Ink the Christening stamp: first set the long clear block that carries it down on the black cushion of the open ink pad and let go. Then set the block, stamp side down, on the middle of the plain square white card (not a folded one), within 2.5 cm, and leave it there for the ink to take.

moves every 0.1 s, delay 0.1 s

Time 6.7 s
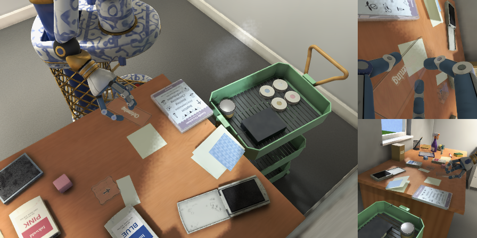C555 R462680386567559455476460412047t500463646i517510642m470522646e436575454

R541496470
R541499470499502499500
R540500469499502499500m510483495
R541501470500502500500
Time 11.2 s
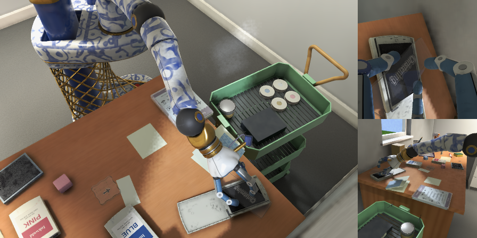C555 R545689321561559447465460415052t500460647i519511642m465521647e479631427

Rt500489500i521512504m490505500
Rt500491500i520511503m493504500
Rt500497500i514508502m497501500
hold
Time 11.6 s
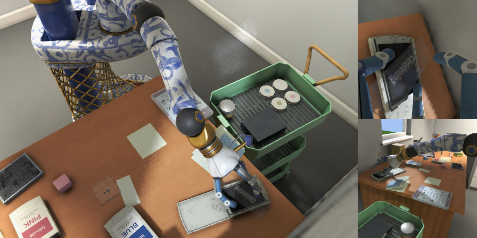C555 R545689321561559447465460415078t500450647i536521646m457525647e479631427

hold
R500501500t500503500i497498500m502499500
R500502500t500508500i492495500m507496500
R500502499t500512500i490494500m510494500
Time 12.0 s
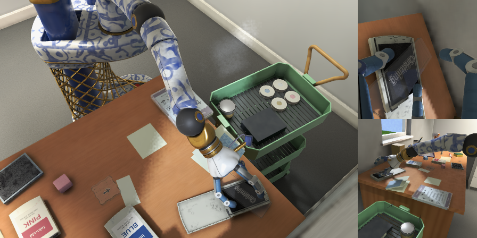C555 R545689321561559447465460415080t500451647i541523647m458525647e479631427

R500502499t500512500i490494500m510494500
R500502500t500505500i495497500m505497500
R500502500t500501500i499500500
R499501500t500505499i495497498m507495498
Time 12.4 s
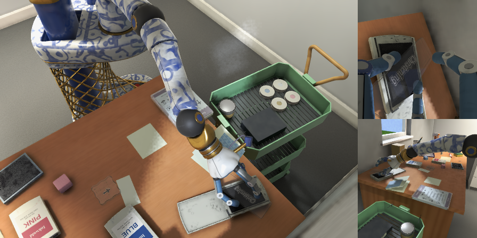C555 R545690321561559447465460415061t500461647i531518647m466521647e479632427

R499501501t500510497i489494496m512491496
Rt500513497i486492495m515489495
Rm514488495
Rt500514497i492496498m514485495
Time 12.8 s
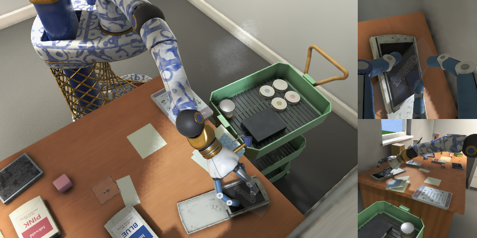C555 R545690321561559447465460415050t500463646i520512643m469522646e479631427

Ri496498499
R499498500m513484495
R499495500t500512497i501500501m511484496
R499490500t500511497i503501501m509485496
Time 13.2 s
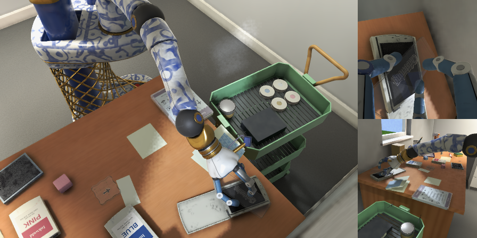C555 R545690321561559447465460415045t500463647i515509642m470522646e479631427

R497483503t500510498i504502502m508485497
R491477506t500509498i504502502m507486497
R479477513500502500500i503502501m507487497
R469482520500503500500
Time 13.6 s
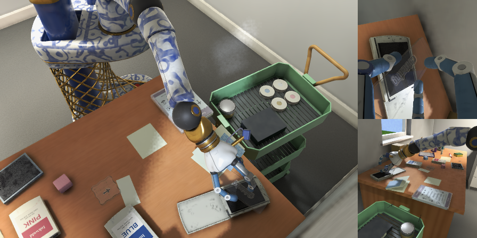C555 R542682323561558446465459416049t500463647i519511644m468521647e478624429

R465489526501503500500
R462495527501503501500t500511497i498499499m511486496e475457513
R461498528501503501500t500513496i496498498m513485495e475463514
R460500528501504500500t500514496i495497498m514484495e477468514
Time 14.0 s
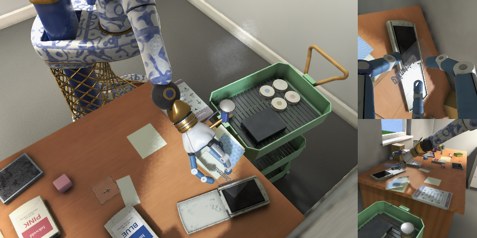C555 R526678334558558443460459418050t500463647i520511643m467521647e468602434

R460501527501504500500
R460501527500503501500t500513497i499499500m513484495
R461500527500503501500
R460500526501504500500t500511497i502501501m511485496
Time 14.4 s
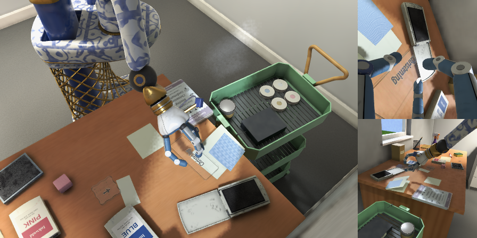C555 R508678346554558440456459420047t500463647i516509642m467521647e460589441

R460501526501504500500t500510497i503502501m510486496
R460501526500504500500i503502502m509487497
R461502526500503500500i503502501
R461505525501503500500t500512497i499500500m512486496
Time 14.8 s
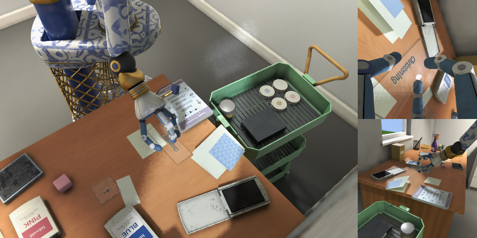C555 R491679358551558437451459423049t500463647i519511643m467520647e456581449

R463513523501504500500t500513497i497499499m513485495e489495504
R468520520i496498498m514484494e492502496
R478524513500502501500e498508489
R488525507i500499500m513485495
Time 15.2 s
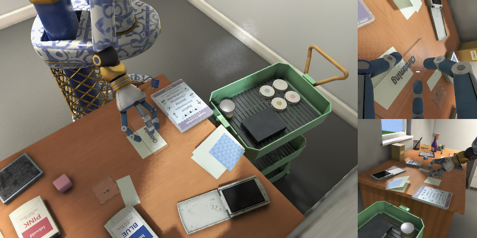C555 R476685368548558435447460425047t500463647i516510642m467520647e451578451

R495519503
R498512501t500512497i502501501m512485496
R500505501
Rt500511497m510486496
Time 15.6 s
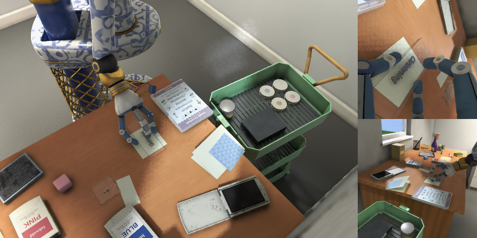C555 R474693369547559434447459426048t500463647i517510643m467520647e452583445

Ri502501500
R500500500
Ri501500500m511486496
R500502500t500513497i498499500m513485495
R500504500t500514496i497498499m514484494
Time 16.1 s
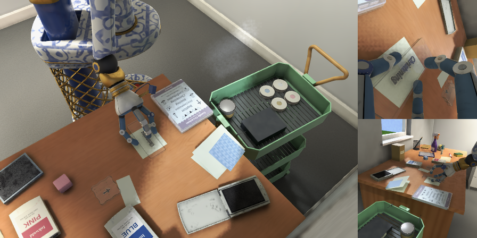C555 R474693369547559434447459426049t500463647i519511643m467520647e453583445

R500505500
R500505500
R500504500t500513496i500501500m512485495
R500504500
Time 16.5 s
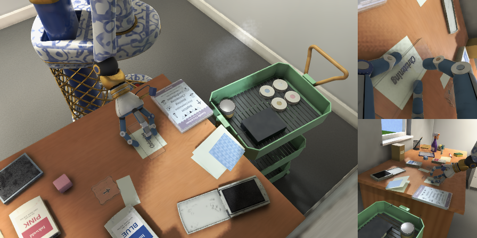C555 R474695369547559434447459426047t500463647i516509642m467520647e453585443

R500504500t500512497i502501501m512485496
R500499500
hold
hold
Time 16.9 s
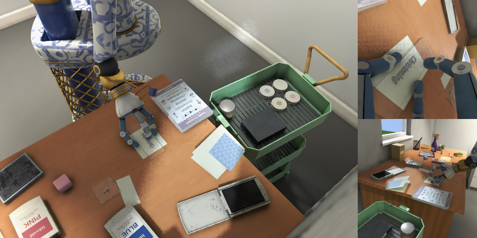C555 R474695369547559434447459426048t500463646i518510643m467521647e453585443

hold
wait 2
R500498500t500508499m509491498
R500497500t500502500m502497500
R500496500t500499500m499500500
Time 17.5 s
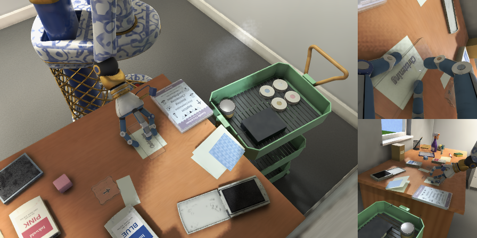C555 R474695369547559434447459426048t500463647i518510643m467521647e453585443

R500496500t500499499i502501500m499501499
R500495500t500498499m499501499
R500493500t500498500i503502501m498501500
R500488501t500494500i510506502m494502500
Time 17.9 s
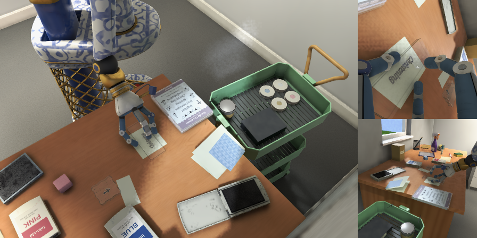C555 R474693369547559434447459426053t500460646i519511643m465522647e453584445

R500484501t500489500i520512503m490504500
R500477500t500484500i524514503m487506500
R500471499t500482500i524514502m485508500
R500467500t500489500i517510500m490505499
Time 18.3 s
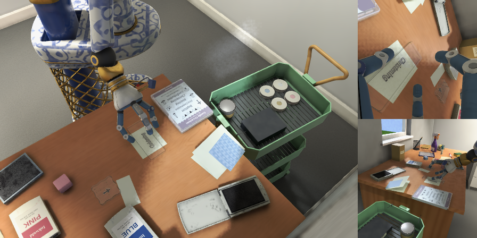C555 R474685369547559434447459426084t500447647i539522646m454527647e452579450

R500467500i510506500m495502500
R500474500m499500500
R500481499
R500490499
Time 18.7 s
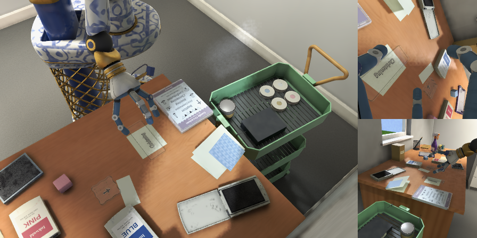C555 R474672369547559434447459426105t500439646i552530647m447530647e449572460

R500497500
hold
hold
hold
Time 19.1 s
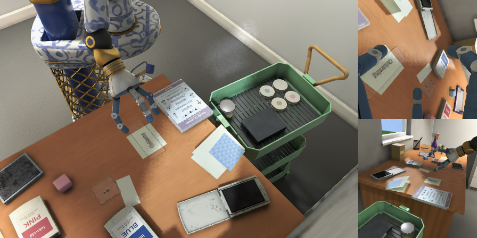C555 R474670369547559434447459426105t500439646i552530647m447530647e448571462

hold
hold
hold
hold
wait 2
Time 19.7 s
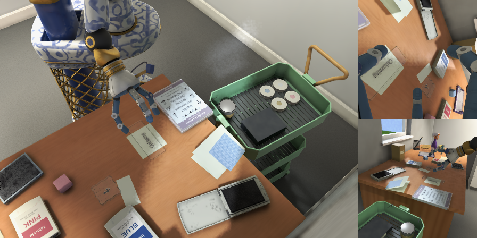C555 R474670369547559434447459426105t500439646i552530647m447530647e448571462

hold
hold
hold
hold
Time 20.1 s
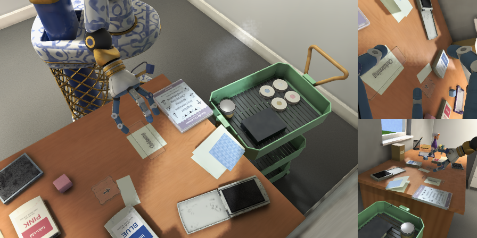C555 R474671369547559434447459426105t500439646i552530647m447530647e448571462

hold
hold
hold
hold
